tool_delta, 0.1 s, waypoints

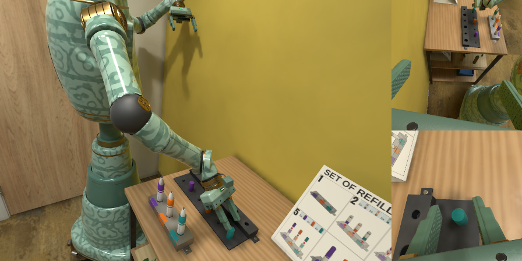R 183 557 479, 54 71 -45, -66 2 -75, 40. L -48 72 1250, 33 64 -69, -91 3 -41, 110. Base. Camera 636, 6 46 88, 99 -12 0

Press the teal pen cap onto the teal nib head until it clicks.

R478497528499499501500 L500500501501500499500 B500500500
